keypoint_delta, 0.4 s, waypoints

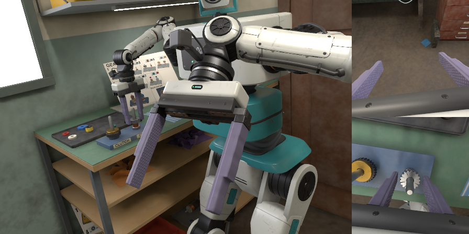R -224 363 1139, 0 100 0, 73 0 68, 57. L -37 219 343, -43 69 -58, -80 0 59, 128. Base. Camera 429, -4 31 95, 99 14 0

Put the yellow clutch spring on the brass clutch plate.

R499487500503500504496500497 L500500500
